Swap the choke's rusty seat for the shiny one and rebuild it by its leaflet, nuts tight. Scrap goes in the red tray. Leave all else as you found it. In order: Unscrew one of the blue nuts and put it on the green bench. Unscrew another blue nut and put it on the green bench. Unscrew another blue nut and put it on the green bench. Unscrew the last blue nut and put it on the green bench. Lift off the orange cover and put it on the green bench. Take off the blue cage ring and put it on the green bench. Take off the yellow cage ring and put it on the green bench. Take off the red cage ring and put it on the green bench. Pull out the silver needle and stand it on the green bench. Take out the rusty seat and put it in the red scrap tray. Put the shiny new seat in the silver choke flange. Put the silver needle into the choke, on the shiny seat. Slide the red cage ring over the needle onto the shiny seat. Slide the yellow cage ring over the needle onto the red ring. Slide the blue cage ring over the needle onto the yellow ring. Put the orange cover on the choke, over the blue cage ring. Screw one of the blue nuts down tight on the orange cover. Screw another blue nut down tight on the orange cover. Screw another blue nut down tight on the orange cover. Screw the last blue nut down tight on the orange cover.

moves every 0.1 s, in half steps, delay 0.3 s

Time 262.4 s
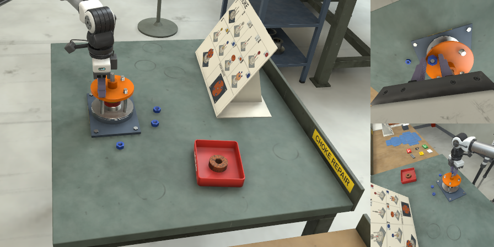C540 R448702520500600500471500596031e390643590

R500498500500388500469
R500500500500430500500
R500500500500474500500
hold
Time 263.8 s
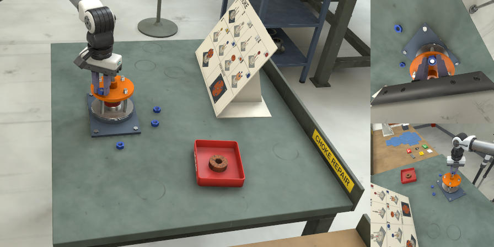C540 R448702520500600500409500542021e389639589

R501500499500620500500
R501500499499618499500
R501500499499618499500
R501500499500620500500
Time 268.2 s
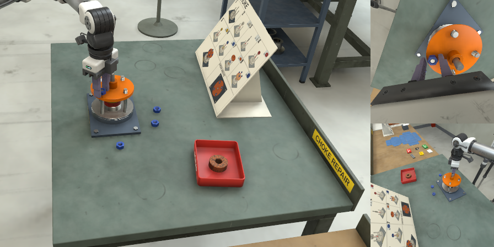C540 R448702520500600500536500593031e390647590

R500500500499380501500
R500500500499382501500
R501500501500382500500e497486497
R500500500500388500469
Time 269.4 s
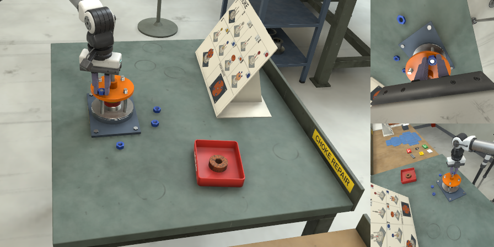C540 R448702520500600500400500509021e389638589

R500500500500598500500
R500500500500618500500
R500500500500618500500
R500500500500620500500
R500500500500620500500e503524503
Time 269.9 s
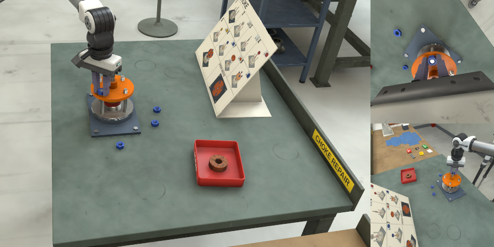C540 R448702520500600500414500552021e389639589

R500500500500620500500
R501500499499620499500
R501500499499620499500
R501500499499620499500
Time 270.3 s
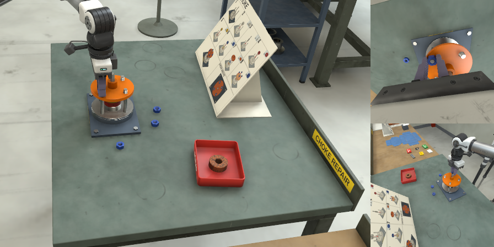C540 R448702520500600500484500599021e390644590

R501500499499620499500e503522500
R501500499499620499500
R500500497499620499500
R500500497499620499500
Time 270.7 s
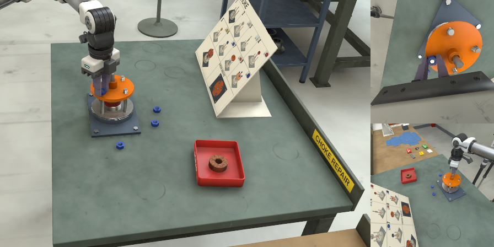C540 R448702520499600500566500575021e390647590

R500500497499620499500
R500500497499620499500
R500500497499620499500e501516499
R500500497500620500500
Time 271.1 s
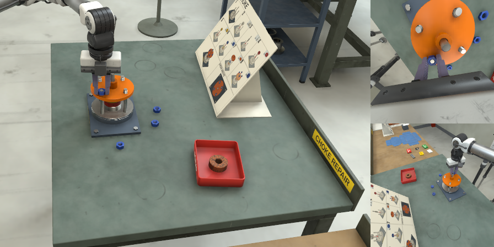C540 R448702520500600500599500487021e391651590

R499500499500620500500
R499500499499620499500
R499500499500620500500
R499500499500620500500
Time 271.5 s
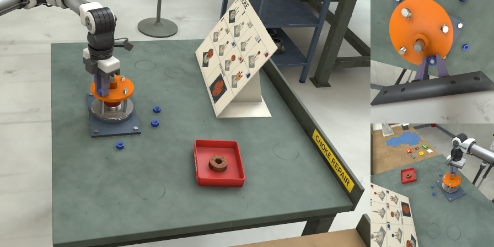C540 R448702520500600500563500422021e391654590

R499500499500620500500
R499500499500612500510
R499500499500570500500
R499500499500526500500
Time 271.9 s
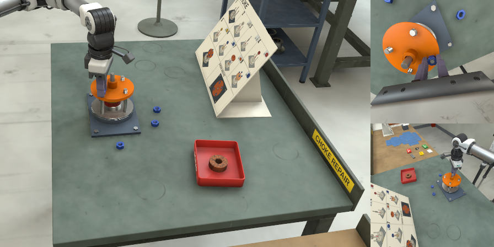C540 R448702520500600500470500405021e392656590

hold
R500500500500492500500
R499500501500452500500
R499500501500408500500e499498501
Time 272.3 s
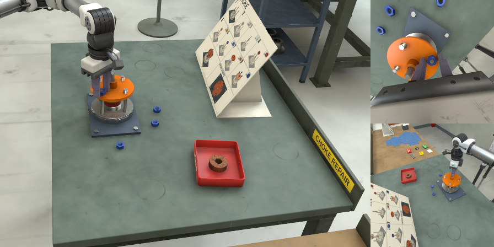C540 R448702519500600500441500419031e392657589

R500500500500384500500
R501502499500380500500
R500502500500380500500
R500500500499380501500
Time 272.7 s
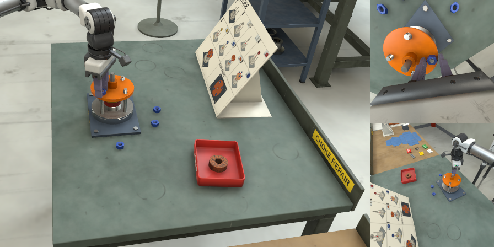C540 R448702520500600500482500402031e392656590

R500498500499380501500
R500500500500382500500e497496503
R500500500500382500500
R500500500500380500500
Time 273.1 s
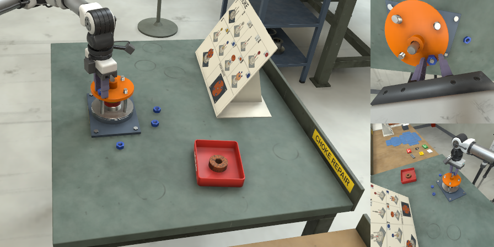C540 R448702519500600500572500431031e391653590

R501500501500380500500
R500500500500380500500
R500500500500380500500
R500500500500382500500
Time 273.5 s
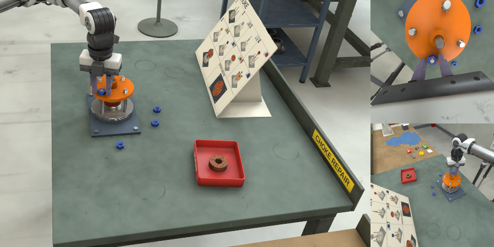C540 R448702520500600500600500500031e391652590

R500500500500382500500e499488499
R500498500500380500500
R500500500500380500500
R500500500500380500500
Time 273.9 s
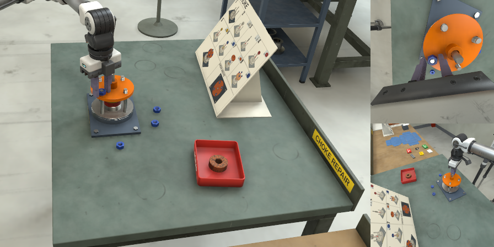C540 R448702520500600500565500576031e391649590

R500500500499380499500e499486499
R500500500500380500500
R500500500499382501500
R500500500500382500500
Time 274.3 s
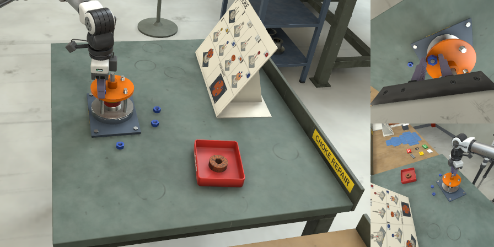C540 R448702519500600500483500598031e390645589

R500500500500380500500e497480497
R500500500500388500469
R500500500500428500500
hold
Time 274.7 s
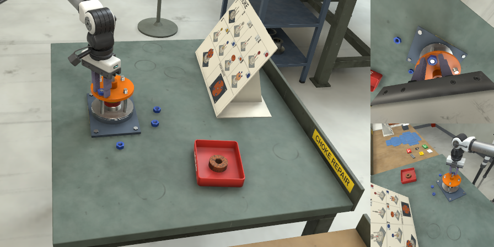C540 R448702520500600500409500541031e390640589

hold
hold
hold
hold
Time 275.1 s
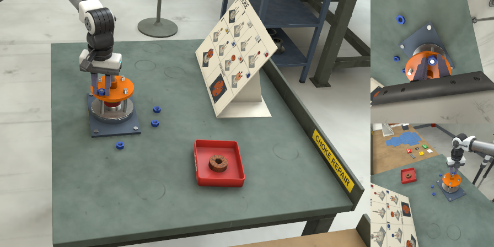C540 R448702520500600500400500510022e389638589

hold
R500500500500544500500
R500500500500588500500
R500500500500608500500e503528506
R500500500500610500500
R500500500500610500500
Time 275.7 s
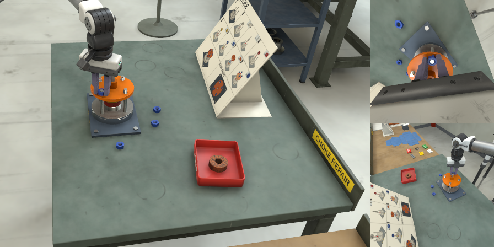C540 R448702520500600500408500540021e390640589

R500500500500610500500
R500500500500610500500
R501500499500610500500
R501500499500608500500e504520499
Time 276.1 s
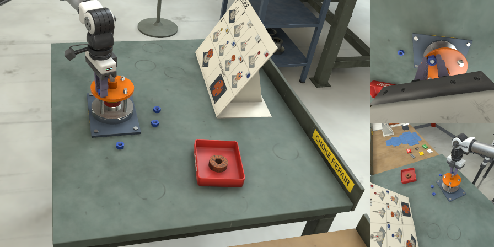C540 R448702520500600500465500594021e390644590

R501500499500608500500
R501500499500610500500
R501500499499610499500
R501500499499610499500
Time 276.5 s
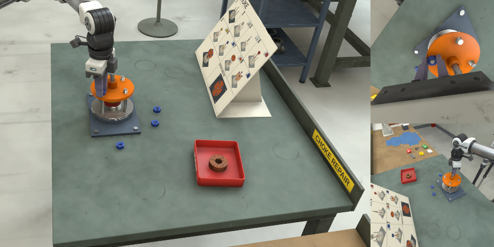C540 R448702520500600500542500591021e390648590

R500500497500610500500
R500500497500610500500
R500500497500610500500
R500500497500610500500e503516500
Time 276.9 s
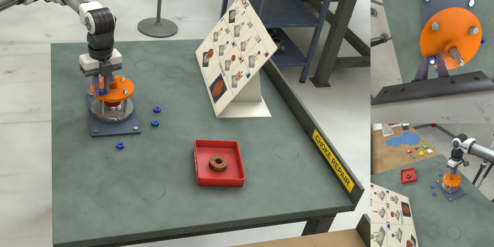C540 R448702520500600500595500533021e391650590

R500500497500608500500
R500500497500602500500
R499500499499594499500
R499500499499580499500
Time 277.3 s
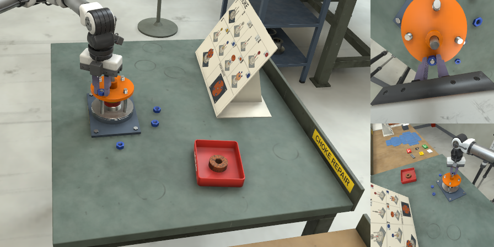C540 R448703520500600500589500455021e391653590

R499500499500566500500
R497500497500552500500
R499500499500540500500
R499500499500530500500
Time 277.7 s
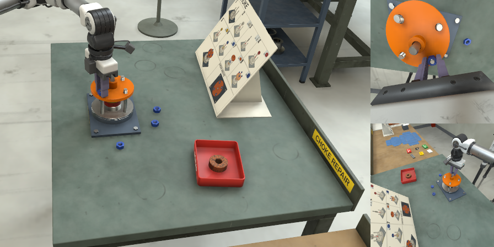C540 R448703520500600500549500413021e391654590

R499500499500522500500
R499500499500512500500
hold
hold
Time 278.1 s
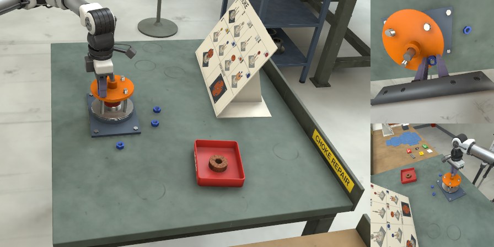C540 R448703520500600500529500404021e391655590

R499500499500500500512
hold
hold
hold
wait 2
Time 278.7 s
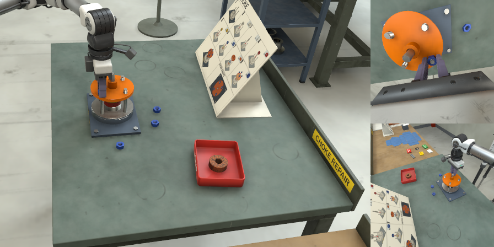C540 R448703520500600500525500403021e391655590

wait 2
R500476500500498500500e503494497
R501450501500490500503e500476500
R515426508500462500500e497424494
R533420516500430500500e500412489
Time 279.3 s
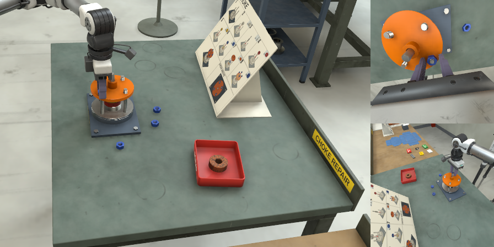C540 R448702520500600500525500403033e391655590

R556438525500406500500e509438483
R571466533499396501500e516460479
R581492537499394501500e522474477
R583504537500394500500e529490476
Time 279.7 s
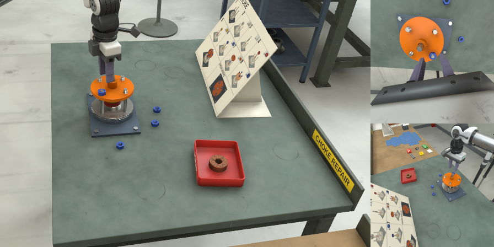C540 R453687522500600500558500418036e392643588

R582516536501394499500e534498475
R579530536501394499500e534504475
R572546534501394499500e532512476
R565560530501396499500e529520479
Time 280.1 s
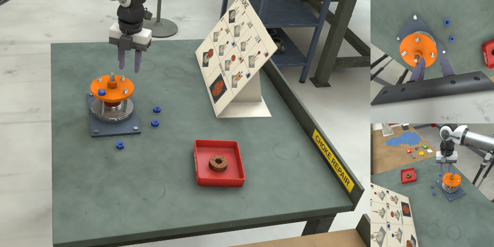C540 R472686530499600500600501492036e398637582

R556578525500400500500
R543592520500406500500
R528592512501424499500
R515580505501446499500
